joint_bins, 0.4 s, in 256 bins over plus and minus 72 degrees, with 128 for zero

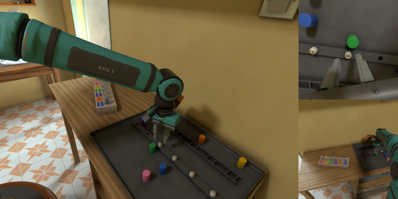R joints 27 10 102 0 68 -43, 660 -303 829, 0 0 -100, -28 96 0, 31. Camera 289 -605 1278, 60 61 -51, 73 -68 5

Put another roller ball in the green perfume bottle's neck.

128 129 130 128 125 128 72
